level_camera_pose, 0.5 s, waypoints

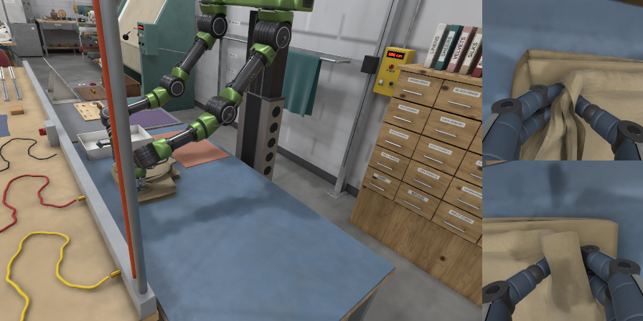R -490 677 1112, 13 96 -23, -60 26 75, 5, tips 0 -14 144, 12 9 145, -12 8 146. L -376 677 966, -20 97 17, -58 -25 77, 6, tips 0 16 145, 12 -6 147, -12 -8 146. Base. Camera 737, 4 47 88, 100 -8 0
R377669528513596477440526575005t500500500i500500500m500500500 L406669491480597517442475577006t500500500i500500500m500500500 B500500500

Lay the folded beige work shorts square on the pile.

R377669527513596477440526575000t500522489i500484492m500482491 L405670490480597517442475577000t500476489i500521489m500518491
